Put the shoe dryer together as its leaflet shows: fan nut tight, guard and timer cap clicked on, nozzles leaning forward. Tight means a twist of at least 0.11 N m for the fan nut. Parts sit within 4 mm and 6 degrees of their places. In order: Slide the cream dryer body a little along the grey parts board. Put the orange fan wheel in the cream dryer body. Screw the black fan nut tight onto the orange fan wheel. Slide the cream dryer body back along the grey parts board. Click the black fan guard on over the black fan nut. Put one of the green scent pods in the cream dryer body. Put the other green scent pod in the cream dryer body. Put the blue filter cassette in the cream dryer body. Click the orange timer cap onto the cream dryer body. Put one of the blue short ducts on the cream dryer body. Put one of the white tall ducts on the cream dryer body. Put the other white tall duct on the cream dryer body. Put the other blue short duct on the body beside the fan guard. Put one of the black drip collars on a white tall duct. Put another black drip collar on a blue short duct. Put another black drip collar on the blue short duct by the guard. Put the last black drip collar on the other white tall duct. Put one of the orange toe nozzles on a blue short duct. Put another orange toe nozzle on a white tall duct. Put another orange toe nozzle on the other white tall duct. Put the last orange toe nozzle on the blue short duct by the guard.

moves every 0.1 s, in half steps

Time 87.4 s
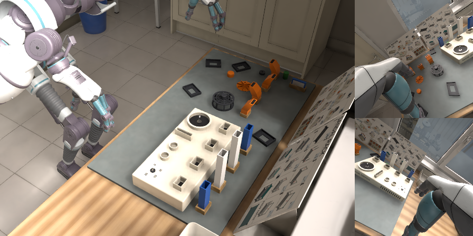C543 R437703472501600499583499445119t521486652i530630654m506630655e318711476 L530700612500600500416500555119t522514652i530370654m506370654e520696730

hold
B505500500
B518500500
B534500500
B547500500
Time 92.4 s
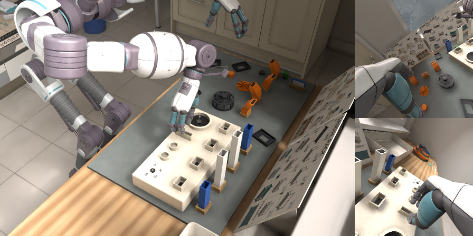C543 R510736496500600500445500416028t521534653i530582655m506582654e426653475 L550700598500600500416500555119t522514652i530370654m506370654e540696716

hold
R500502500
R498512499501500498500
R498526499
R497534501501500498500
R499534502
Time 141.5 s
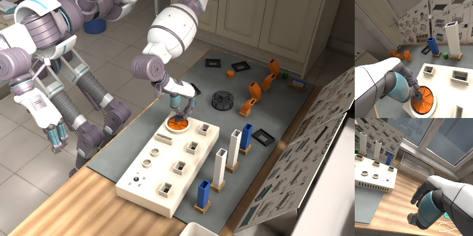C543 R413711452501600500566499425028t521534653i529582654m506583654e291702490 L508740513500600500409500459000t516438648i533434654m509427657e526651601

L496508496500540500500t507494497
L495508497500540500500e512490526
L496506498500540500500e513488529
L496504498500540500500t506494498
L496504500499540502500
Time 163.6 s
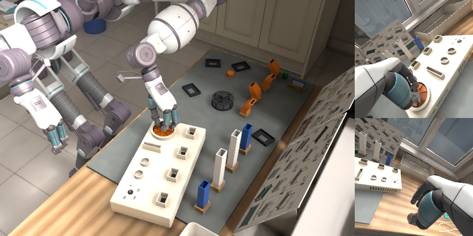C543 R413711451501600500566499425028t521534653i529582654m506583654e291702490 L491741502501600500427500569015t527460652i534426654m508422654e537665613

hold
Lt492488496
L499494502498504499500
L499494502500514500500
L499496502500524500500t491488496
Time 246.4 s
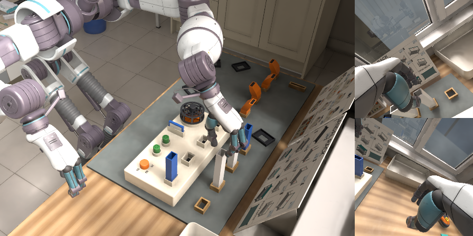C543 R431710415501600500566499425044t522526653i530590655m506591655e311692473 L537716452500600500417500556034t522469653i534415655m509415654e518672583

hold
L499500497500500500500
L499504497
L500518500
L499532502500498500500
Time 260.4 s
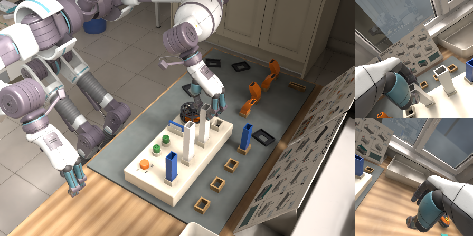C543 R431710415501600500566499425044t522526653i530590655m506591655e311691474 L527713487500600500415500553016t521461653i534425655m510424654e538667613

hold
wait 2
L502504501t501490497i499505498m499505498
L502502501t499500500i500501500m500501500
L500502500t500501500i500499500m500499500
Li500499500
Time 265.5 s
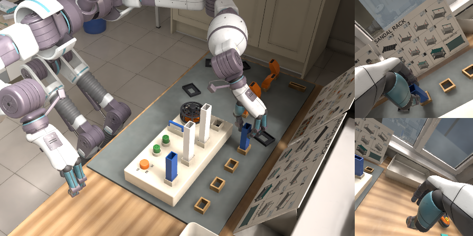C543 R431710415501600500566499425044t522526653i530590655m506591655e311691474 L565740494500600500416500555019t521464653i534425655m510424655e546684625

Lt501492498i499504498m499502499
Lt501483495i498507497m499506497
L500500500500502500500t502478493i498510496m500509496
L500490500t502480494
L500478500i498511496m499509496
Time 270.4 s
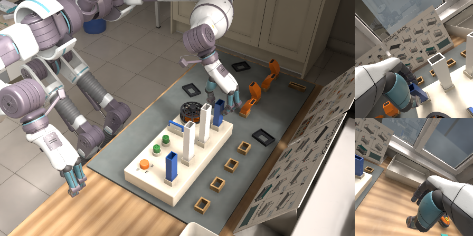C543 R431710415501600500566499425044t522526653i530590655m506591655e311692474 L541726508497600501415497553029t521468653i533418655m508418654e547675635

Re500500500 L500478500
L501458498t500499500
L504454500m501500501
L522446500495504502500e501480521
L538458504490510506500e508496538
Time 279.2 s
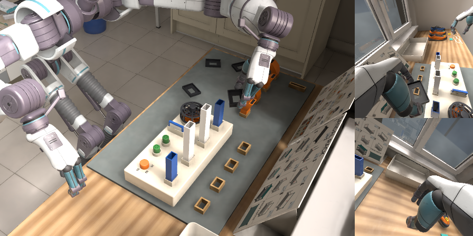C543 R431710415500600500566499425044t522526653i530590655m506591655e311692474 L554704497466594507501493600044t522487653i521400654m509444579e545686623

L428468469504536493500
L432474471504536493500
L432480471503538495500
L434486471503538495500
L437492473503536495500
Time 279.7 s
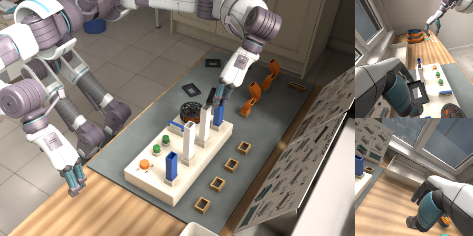C543 R431710415500600500566499425044t522526653i530590655m506591655e311692474 L537697490476595519533490594044t522487653i521400654m509444579e537680606

L446498478503532495500
L457504483503528495500
L474512489502522496500
L487518494499514497500e492500485
L496516498500508500500
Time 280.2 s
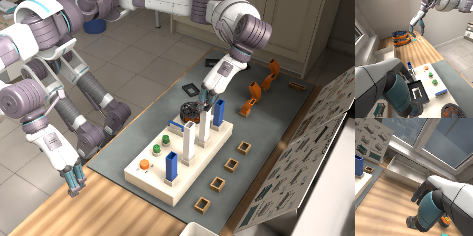C543 R431710415501600500566499425044t522526653i530590655m506591655e311692474 L527700486485596525553487584044t522487653i521400654m509444579e531679597

L500506500500502500500
hold
hold
L498504499503500499500
L496510496t502488500i501510500
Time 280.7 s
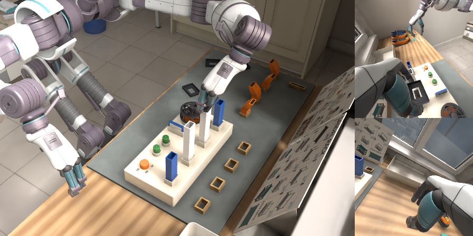C543 R431710415501600500566499425044t522526653i530590655m506591655e311692473 L527700486485596526554486583044t522487653i521400654m509444579e530679596

L496514496503502499500
L499514497
L500510500
L502506501
L505502503
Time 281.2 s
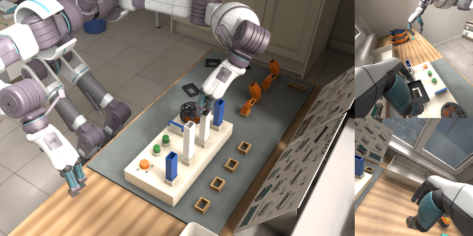C543 R431710415501600500566499425044t522526653i530590655m506591655e311692473 L527703486486595526554485583044t523486654i521399655m509444579e530680595

L510500503499500502500
L511502501499500511500t500490499i501512499
L512506499499500520500
L512514499500500527500
L511518501501500530500
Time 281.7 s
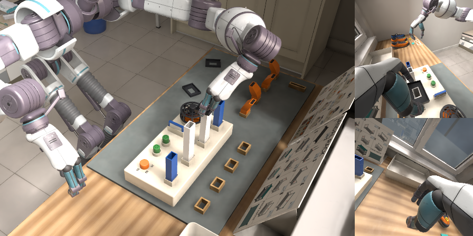C543 R431710415501600500566499425044t522526653i530590655m506591655e311692474 L529704486472592526556494583044t523487653i521400655m509444579e529683593

L506522501500500522500
L500524500500500513500
L496528500
L496536500
L498544499e506520510
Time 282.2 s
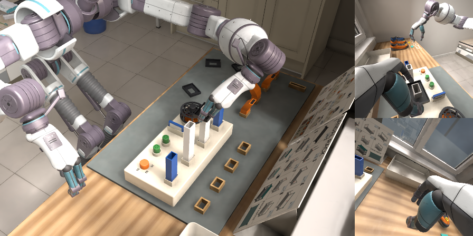C543 R431710415501600500566499425044t522526653i530590655m506591655e311692474 L529712486464590526556499583044t523487653i521400655m509444579e529690593

L501548498
L500554500
L497562501
L500566500t499488499i501510499
L501568498
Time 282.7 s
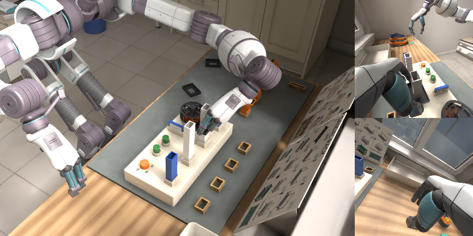C543 R431710415501600500566499425044t522526653i530590655m506591655e311692474 L529726486464590526556499583044t522487653i521400655m509444579e530699595

L500566500e503532508
L498560499e503526508
L500544500
L500530500
L500518500
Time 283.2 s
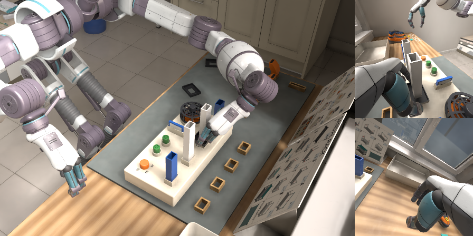C543 R431710415501600500566499425044t522526653i530590655m506591655e311692474 L529740486464589526556499583044t521486653i521399654m509444579e530705596

L500514500
L500508500
L500504500
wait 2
L500500500t501492500i501508500
Lt500497500i500503500
Lt500501500i500499500
hold
Lt500501500i500499500
L500498500t500501500i500499500
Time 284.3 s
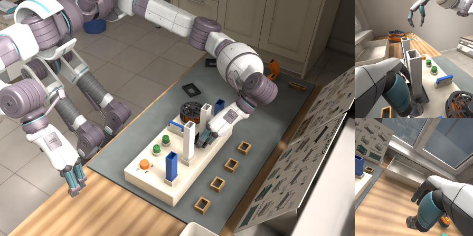C543 R431710415501600500566499425044t522526653i530590655m506591655e311692474 L529741486464590526556499583047t521488653i521397654m509444579e530706596

L500486500t500503500i500497500
L500472500t500506500i500493500m500501504
L500452500m500500507
L500434500m500500507
L500412500t500501500m500500508e498448495
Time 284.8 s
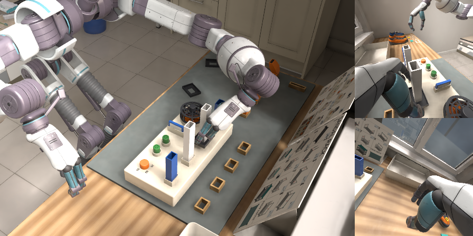C543 R431710415501600500566499425044t522526653i530590655m506591655e311692473 L529732486464590526556499583056t521494653i521391654m509445585e530702595

L500400500m500500506e496438491
L500390500m500501506e491434487
L500394504500498500500e495440493
L505408534497494496500
L513428569496490494500
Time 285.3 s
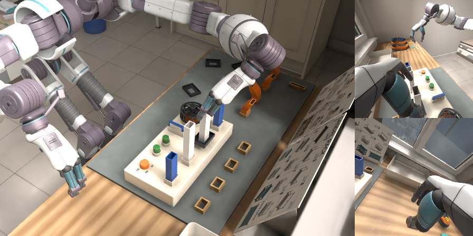C543 R431710415501600500566499425044t522526653i530590655m506591655e311691474 L529705488465590525555499584055t521494653i521390654m509446592e531687596

L518452598496488494500
L520466608496488496500e565512629
L518480612496488496500e559512632
L516484611496488496500e548514631
L515488613497490496500e538514626
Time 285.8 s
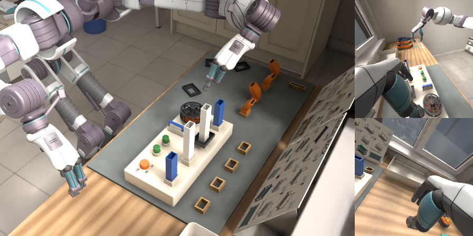C543 R431710415501600500567499425044t522526653i530590655m506591655e311692474 L533697514469593517545499589055t521494653i521390654m509446593e547689629

L519490614497490496500e530514624
L519492614497490496500e523510619
L518496612498490495500e515512622
L518498612498490495500e509508621
L517498614498490495500
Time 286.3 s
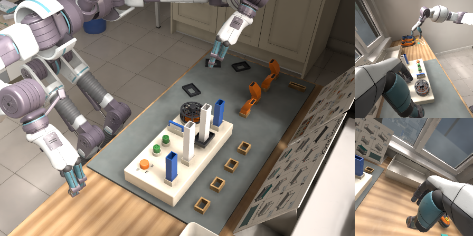C543 R431710415501600500567499425044t522526653i530590655m506591655e311692474 L538694543473596511537500593055t521494653i521390654m509446593e552692660

L517500614499490497500
L518500612500490496500
L518502612498490495500e485504615
L518502612498490495500e479502615
L517502614498490495500e473502612
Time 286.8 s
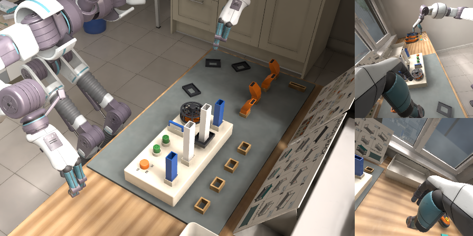C543 R431710415501600500567499425044t522526653i530590655m506591655e311691474 L542695569476597507528500596055t521494653i521390654m509446593e549694691

L518504612500492496500e468500609
L518510612500492496500
L517508609498490495500
L517512609499490493500
L517514609501490494500
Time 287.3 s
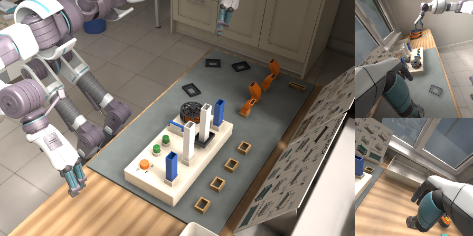C543 R431710415501600500567499425044t522526653i530590655m506591655e311691474 L547697601482598503519501598055t521494653i521390654m509446593e539695720

L517518609501488494500e436496606
L516524606499488493500e428490605
L515536604499488493500e420490603
L513550591499488493500
L509578558501492494500
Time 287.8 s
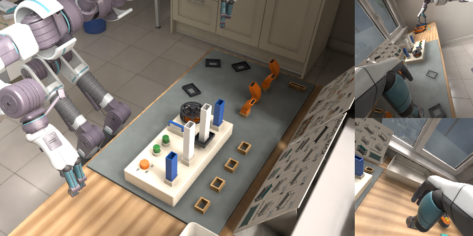C543 R431710415501600500567499425044t522526653i530590655m506591655e311691474 L551705628488599500508501600055t521494653i521390654m509446593e519693747

L504598522502496496500
L502612501
L501612498
L498612499
L499608502
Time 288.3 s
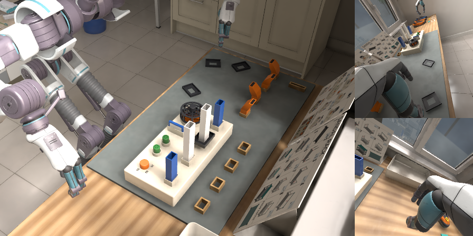C543 R431710415501600500566499425044t522526653i530590655m506591655e311691474 L552730630490599501507500600055t521494653i521390654m509446593e512695754

L499602502
L500592500
L500574500
L500552500
L500528500
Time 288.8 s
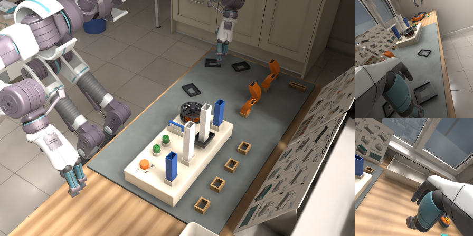C543 R431710415501600500566499425044t522526653i530590655m506591655e311691474 L552754630490599501506500600055t521494653i521390654m509446593e511697755

hold
hold
hold
L500514500t500496500i500504500
L502528501t500495500i500506500
L502534501t500495500
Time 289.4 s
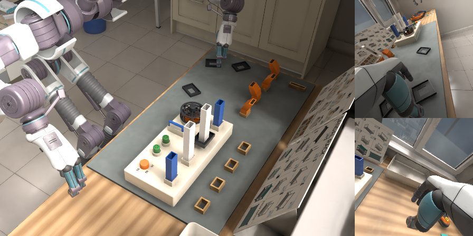C543 R431710415501600500566499425044t522526653i530590655m506591655e311691474 L552758630490599501507500600051t521491653i521394654m509446593e511697755

L502526501t500496500i500505500
L500516500t500496500i500505500
Lt500496500
Lt500499500i501502500
Lt500494500i501505500m500500499
Lt501490500i502510500m500501496
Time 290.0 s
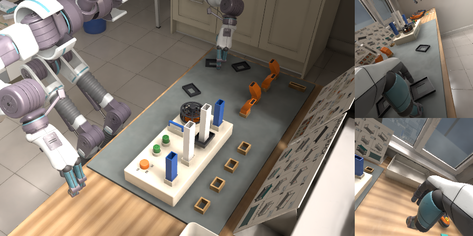C543 R431710415501600500566499425044t522526653i530590655m506591655e311691474 L552762630490600501506500600044t521488653i521400654m509446592e511698755

Lt501487499i501512499
Lt501487499i501512499m500500496
L500502500499500502500t501487499i501510499m500500496
Lt501488499i501509499m500500496
Lt501488499m500500496
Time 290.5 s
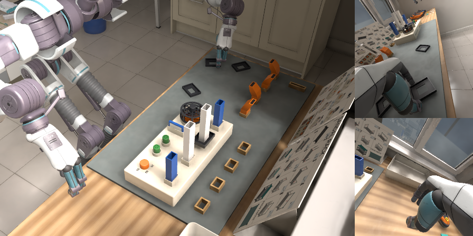C543 R431710415501600500566499425044t522526653i530590655m506591655e311691474 L552762631490599501506500600030t522479653i522411654m509446587e511698755

Lt501487499i501509499m500500496
L501500498m500500496
L501486498m500500496
L501468498i501510498m500499497
L499444497500498500500t500489498
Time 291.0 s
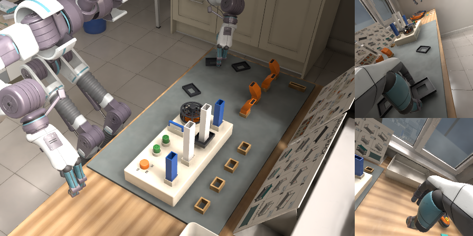C543 R431710415500600500566499425044t522526653i530590655m506591655e311691474 L553759630489599501506500600029t522477653i522410655m509446580e511698755

L498428495500496500500m500498499
L496410489502494501500
L494400481502494501500i501510499
Re500502500 L493396470502494501500e523492480
L491396464502492501500
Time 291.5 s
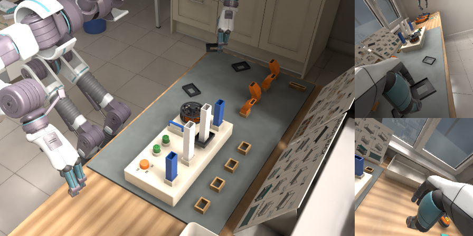C543 R431710415500600500566499425044t522526653i530590655m506591655e311692474 L551736627489599501502499600030t521477653i522410655m509444579e513696753

L489392454501490503500
L485396445501490503500
L484412438504490502500
L483416431504488502500t501490499
L481420426502486501500
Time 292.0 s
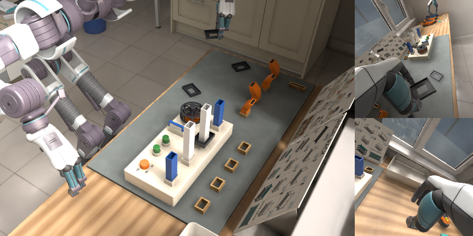C543 R431710415500600500566499425044t522526653i530590655m506591655e311692473 L548713615488599502493498600030t521477653i522410655m509444579e526696739

L479424420501486503500e559484418
L475432416501488503500e557478412
L475440411502486501500e554476409
L475446407502486501500e552476401
L474450404502486501500e546468398
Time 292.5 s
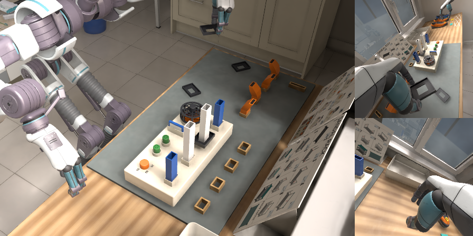C543 R431710415500600500566499425044t522526653i530590655m506591655e311692473 L541693591486599502480495598030t521478653i522410655m509444579e541691716

L473456402501486503500
L471460401501484503500
L472466399501484503500
L473470397502486501500e523464395
L471476396502486501500e517462399
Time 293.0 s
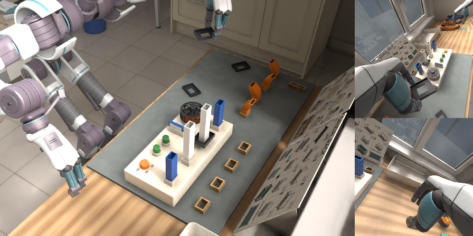C543 R431710415500600500566499425044t522526653i530590655m506591655e311692473 L534683564482598502467492594030t521478653i522410655m509444579e550682688

L471478396502484501500e512462401
L471482396499484502500e506468398
L472486394499484502500e502470398
L470492394499484502500e495470397
L470496394501484503500
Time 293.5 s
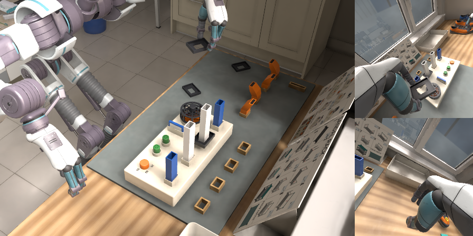C543 R431710415500600500566499425044t522526653i530590655m506591655e311692473 L527679537480598501454490588030t521478653i522410655m509444579e551673661

L470498394501484503500
L472502394499484502500
L472506394499484502500e479480407
L472510394499484502500e474476409
L471512396499484502500
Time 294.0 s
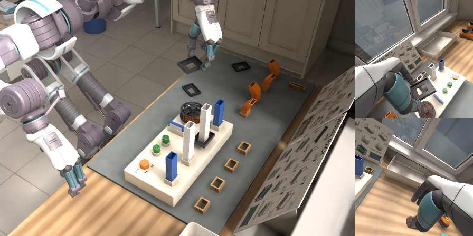C543 R431710415500600500566499425044t522526653i530590655m506591655e311692473 L519679509477597499442487581030t521478653i522410655m509444579e546667634

L471520396499484502500
L474520395499484502500
L473526397499484502500e460496406
L473530397499484502500e457500411
L474536400499484502500e454500417
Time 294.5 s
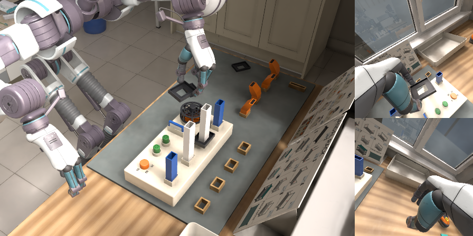C543 R431710415500600500566499425044t522526653i530590655m506591655e311691474 L512684485475597497433485572030t521478653i522410655m509444579e535665609

L475546403498484504500e453508419
L476550405498484504500
L478558411498484504500
L479568420497484501500e456514436
Re497494501 L484576438497484501500e464494460
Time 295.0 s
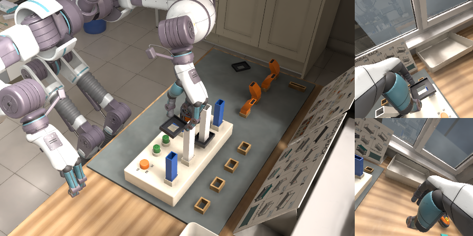C543 R431710415500600500566500425044t522526653i530590655m506591655e311692473 L505699458472596494423481561030t521477653i522410655m509444579e523669589

L491574455497488501500e474482476
L498570477499492502500e488500487
L501552489497494501500
L503532499
hold
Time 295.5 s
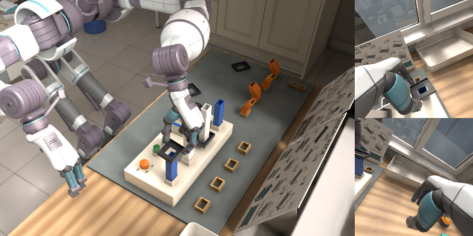C543 R431710415501600500566499425044t522526653i530590655m506591655e312692473 L503713451472595491419481555030t521477653i522410655m509444579e519669585

L501498503500500500500
hold
L501502498
L504504500497502501500
L506506501495504502500
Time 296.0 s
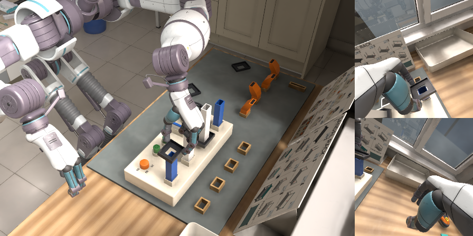C543 R431710415501600500566499425044t522526653i530590655m506591655e311692473 L503714451471595490419482556030t521477653i522410655m509444579e520669585

L508506502494506504500
L506506501494506504500
L504504500
L503504499499500502500
L500506500
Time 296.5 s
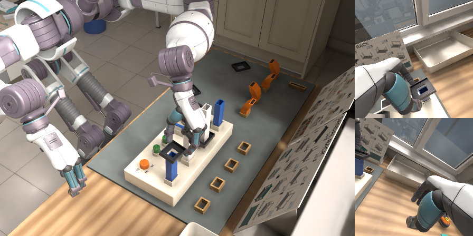C543 R431710415501600500566499425044t522526653i530590655m506591655e312692473 L505715451469594487421482559030t521477653i522410655m509444579e523672588

L500510500
L500508500
L500506500
L494502499
L489502499499500497500
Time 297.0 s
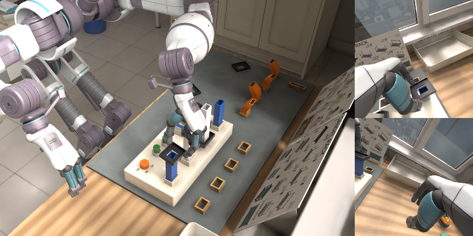C543 R431710415501600500566499425044t522526653i530590655m506591655e312692473 L504717451469594487421482559030t521477653i522410655m509444579e523673588

L487500498501500489500
L489500499501500480500
L489502499500500473500e484466492
L489506499501500471500
L493514501500500478500
